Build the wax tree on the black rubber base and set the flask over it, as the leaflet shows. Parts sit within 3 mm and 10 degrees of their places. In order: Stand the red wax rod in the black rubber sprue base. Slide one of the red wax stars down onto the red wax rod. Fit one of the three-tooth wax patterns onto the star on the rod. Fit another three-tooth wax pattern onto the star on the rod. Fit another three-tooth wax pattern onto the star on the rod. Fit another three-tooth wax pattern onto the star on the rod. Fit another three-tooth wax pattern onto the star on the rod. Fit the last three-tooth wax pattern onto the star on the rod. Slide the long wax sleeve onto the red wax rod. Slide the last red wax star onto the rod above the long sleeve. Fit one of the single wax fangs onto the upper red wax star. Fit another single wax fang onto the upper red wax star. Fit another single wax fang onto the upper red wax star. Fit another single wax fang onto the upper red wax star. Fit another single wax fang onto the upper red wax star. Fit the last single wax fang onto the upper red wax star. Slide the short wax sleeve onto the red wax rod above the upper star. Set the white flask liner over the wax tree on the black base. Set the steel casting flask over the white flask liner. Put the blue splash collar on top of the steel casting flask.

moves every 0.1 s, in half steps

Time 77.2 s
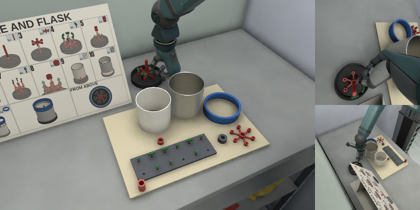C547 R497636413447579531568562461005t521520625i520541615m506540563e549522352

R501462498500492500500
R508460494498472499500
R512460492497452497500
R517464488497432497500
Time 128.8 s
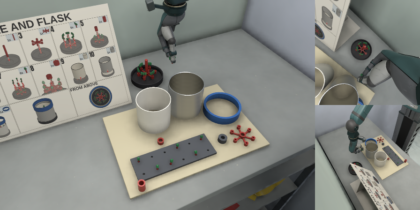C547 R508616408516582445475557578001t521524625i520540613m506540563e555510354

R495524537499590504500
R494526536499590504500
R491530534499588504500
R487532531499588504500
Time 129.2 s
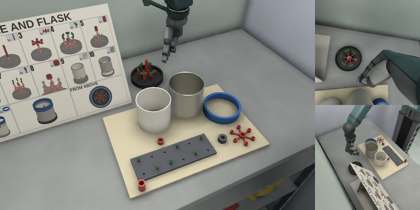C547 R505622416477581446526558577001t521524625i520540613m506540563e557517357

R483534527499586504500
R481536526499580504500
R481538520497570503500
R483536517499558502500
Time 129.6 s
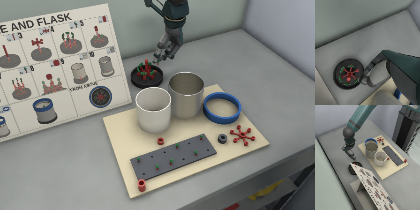C547 R500629422451580465561560552001t521524625i520540613m506540563e556527358

R488534511499540502500
R492530506500524503500
R496520502500512500500
R497506500500504500500
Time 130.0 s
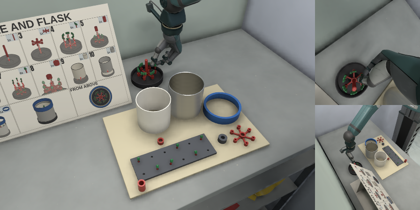C547 R498635423446580473568560541001t521524625i520540613m506540563e555535358

hold
hold
R500504500502500501500
R501508498502502501500
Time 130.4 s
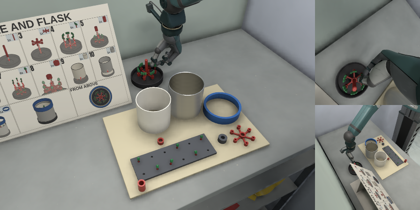C547 R498635423445579474568561541001t521524625i520540613m506540563e555535358

R501510498
R500510500
R500510500
R500510500
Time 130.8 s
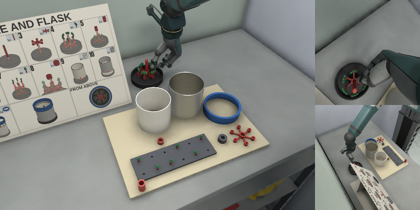C547 R498637423445579474568561541001t521524625i520540613m506540563e555536358

hold
hold
hold
hold
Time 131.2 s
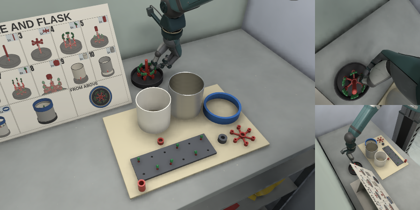C547 R498638423445579475568561541001t521524625i520540613m506540563e555537358

hold
hold
hold
hold
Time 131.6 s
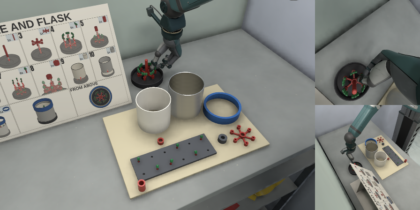C547 R498638423445579475568561541001t521524625i520540613m506540563e555537358

R502500494500514500500
R505502488500528503500
R504500483500536503500
R502500481499540502500
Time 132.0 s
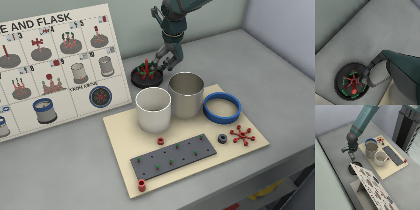C547 R499638421440578486574562527001t521524625i520540613m506540563e554532357

R502500481497542500500
R500500482497542500500
R497500482497540500500
R497500482497540500500
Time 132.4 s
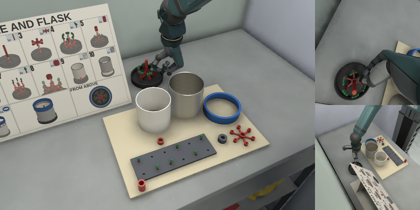C547 R498638418437578503578563502001t521524625i520540613m506540563e552527355

R497500482499542502500
R494500482499540502500
R494498485497536500500
R493498489497528500500
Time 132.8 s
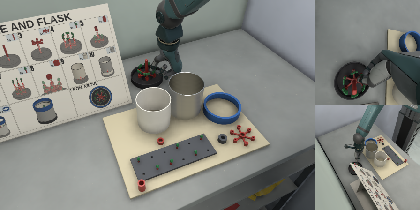C547 R497638415440577520575563480001t521524625i520540613m506540563e550524354

R497500495498516499500
hold
hold
R501500498500500500500
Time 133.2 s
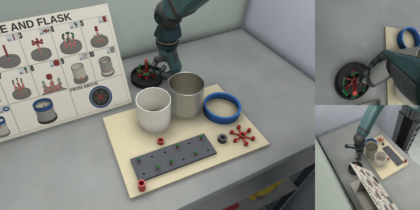C547 R497638415441578522574563476001t521524625i520540613m506540563e550524353

hold
R500500500
hold
hold
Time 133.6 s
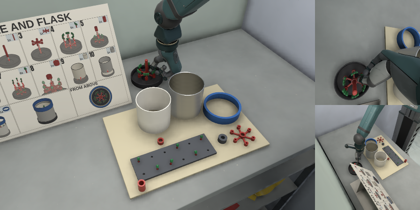C547 R497638415441578522574563476001t521524625i520540613m506540563e550524353

hold
hold
Rt502496500i500501501
Rt503495500
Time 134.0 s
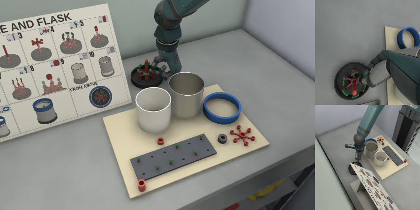C547 R497638415441578522574563476002t522523625i520540614m506540563e550524353

Rt502495500
Rt499496501
Rt498499500
Rt498499500
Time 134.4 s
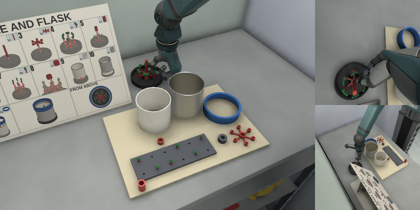C547 R497638415441578522574563476007t522519625i520541614m506540563e550524353

Rt498500500
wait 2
R501498498t500502499i500501501
R504496498
R504490498i500500501
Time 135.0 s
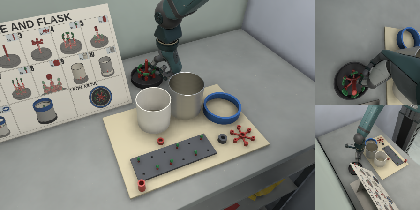C547 R497638414441578522574563476006t521519625i520541615m506540563e550523353

R503482500
R503468500
R503456500
R502444501
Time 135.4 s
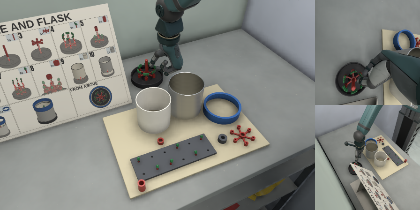C547 R498631414441578522574563476005t521520624i520541616m506540563e551518352

R500436500
R500442500
R500456500
R500478500
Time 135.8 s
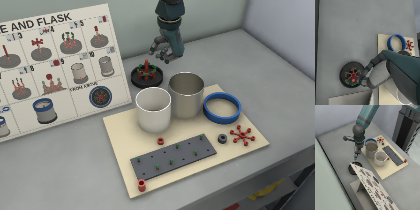C547 R498620414441578522574563476005t521520624i520541616m506540563e552509351

R499492502
hold
R500500500
Ri500499498
hold
Ri500499499
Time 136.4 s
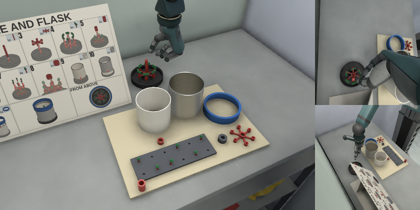C547 R498619414441578522574563476005t521520624i520540614m506540563e552508351

hold
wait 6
R500512500498504499500
R498526499498508499500
R497548497497512497500
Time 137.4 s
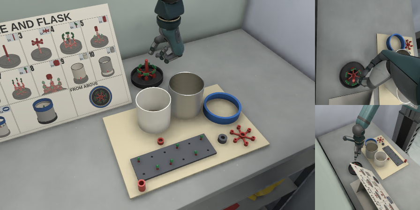C547 R498621414442578523574562473005t521520624i520540614m506540563e552511351

R497560497497516497500
R496556499497514497500
R494540501498508499500
R497522500
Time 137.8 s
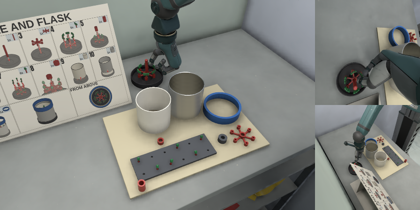C547 R497632414446580526572560465005t521520624i520540614m506540563e550521352

hold
R500500500500500500500
hold
hold
R499508502t500501501
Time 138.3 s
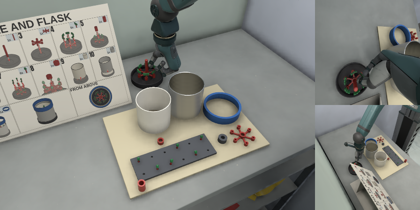C547 R497634414446580526572560465005t521520624i520540614m506540563e549522352

R499516502500498500500
R500518500
R500514500t500498501
R500510500t500497500
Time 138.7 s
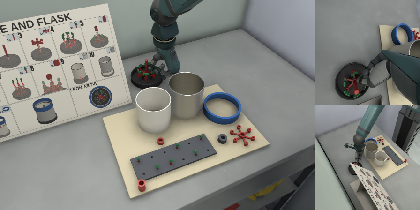C547 R497637414446580526572560466004t521521625i520540614m506540563e549525353

R500510500
hold
hold
hold
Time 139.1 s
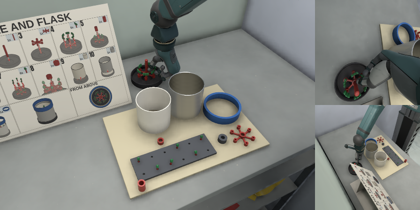C547 R497638414446580526572560466007t521518625i520540614m506540563e549527353

Rt499504500
hold
Rt499504500
Rt500504500
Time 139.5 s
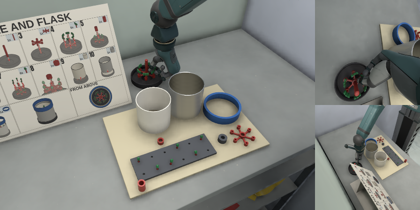C547 R497638414446580526572560466003t520522625i520540614m506540563e549527353

Rt500504500
Rt500504500
Rt500504500
Rt501503500i500499499
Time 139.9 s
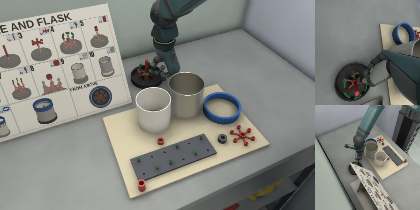C547 R497638414446580526572560466000t520525625i520540614m506540563e549527353

Rt501503500
Rt501503500
Ri501498499
Rt501504500
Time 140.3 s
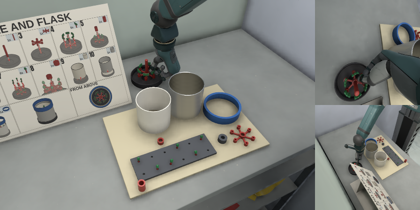C547 R497638414446580526572560466000t521526626i520540614m506540563e549527353

Rt501505499
hold
hold
hold
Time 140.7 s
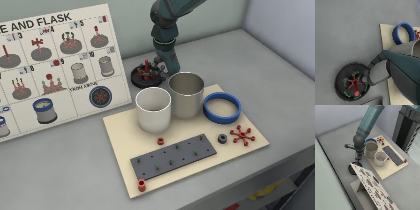C547 R497638414446580526572560466000t522527626i520540614m506540563e549527353

hold
hold
hold
hold
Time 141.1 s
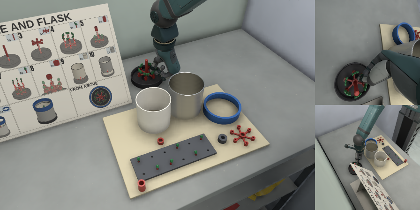C547 R497638414446580526572560466000t522527626i520540614m506540563e549527353

hold
hold
hold
hold
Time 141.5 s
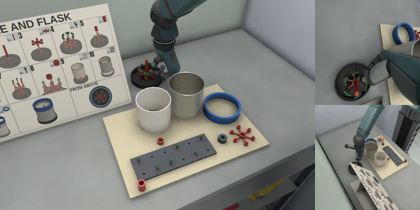C547 R497638414446580526572560466000t522527626i520540614m506540563e549527353

hold
hold
Rt498502500i500499499
Ri500498499
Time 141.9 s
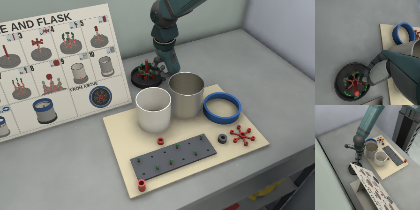C547 R497638414446580526572560466000t522527626i520540614m506540563e549527353

Ri501497498
hold
Rt500502499i500498498
Rt501502499
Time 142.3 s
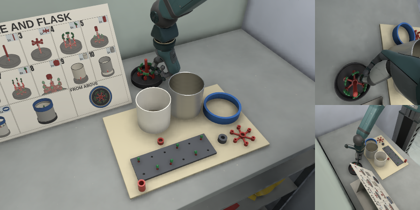C547 R497638414446580526572560466000t520526626i520540614m506540563e549527353

hold
hold
Rt499504500i500500501
hold
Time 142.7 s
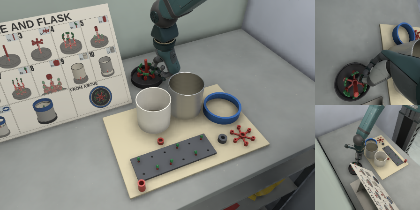C547 R497638414446580526572560466000t521526625i520540613m506540563e549527353

Rt500504500i500499500
Rt501504499
hold
R498500499500502500500i500498498
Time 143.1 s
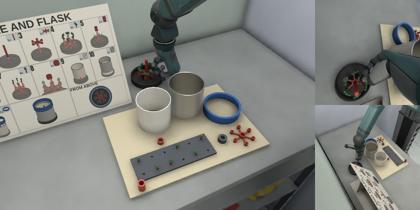C547 R497638414446580526572560466000t521527626i520540614m506540563e549526353

R497498495502506501500
R495498493502512501500
R495498491500516500500
R497498495500514500500
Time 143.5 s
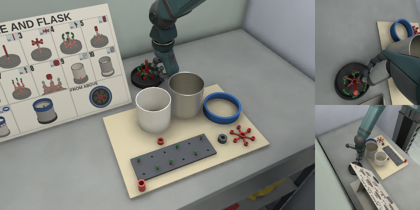C547 R496638413447579531569561461000t521527625i520540614m506540563e548525352

R498500499500508500500
R500500500
hold
hold
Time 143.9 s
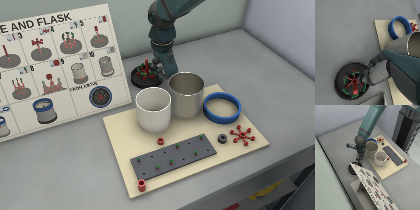C547 R495638413448579532567561458000t522527625i520540614m506540563e548525352

hold
hold
hold
hold
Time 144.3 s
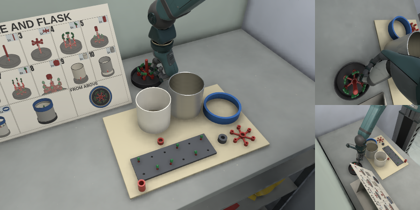C547 R496638413448579532567561458000t522527625i520540614m506540563e548525352

R502500501502492501500
R502500504502486501500
hold
R502500501500496500500
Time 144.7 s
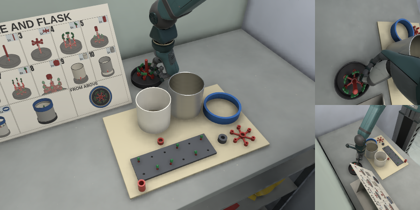C547 R496638414446579530570561463000t522527625i520540614m506540563e548525352

hold
hold
hold
Rt502496500i500499500
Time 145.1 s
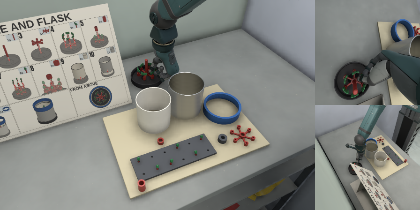C547 R496638413446579529570561463000t522527625i520540614m506540563e548525352

Rt503495500
Ri500498500
Rt501495500i500500501
Rt498496500i500501501
